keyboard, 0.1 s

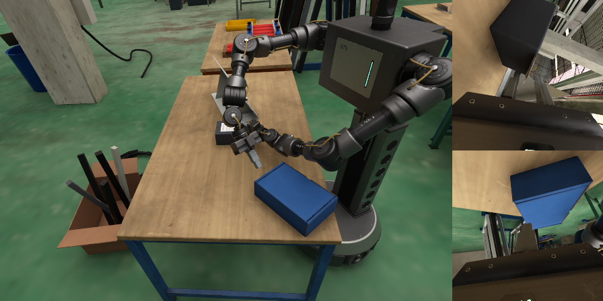R 63 693 709, 42 73 -54, 79 0 61, 0. L 17 774 1083, -65 15 74, -21 -98 1, 31. Base. Camera 1633, -6 65 76, 100 9 0

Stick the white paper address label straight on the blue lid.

L> x31
